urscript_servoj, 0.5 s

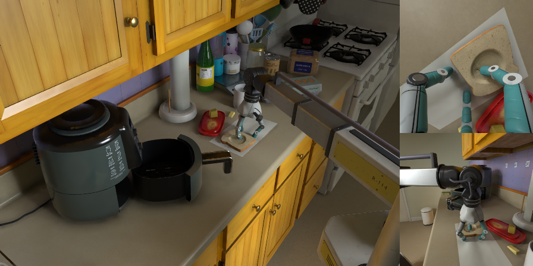R joints -18 147 150 7 -93 -50, 726 259 17, -9 11 -99, 36 93 7, 59, tips 0 -37 146, 33 19 147, -33 20 146. Torso joints 693. Camera -451 610 881, 81 -11 -58, -14 -99 0
servoj([-0.3218, 0.147, 0.150, 0.1293, -1.6195, -0.8792])
rq_move(149)
set_thumb([0.000, -0.037, 0.146])
set_index([0.033, 0.019, 0.147])
set_middle([-0.033, 0.020, 0.146])
set_torso([0.693])

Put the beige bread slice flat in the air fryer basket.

servoj([-0.3279, 0.146, 0.149, 0.1076, -1.6135, -0.8729])
rq_move(155)
set_thumb([0.000, -0.035, 0.146])
set_index([0.028, 0.016, 0.146])
set_middle([-0.031, 0.018, 0.146])
set_torso([0.689])
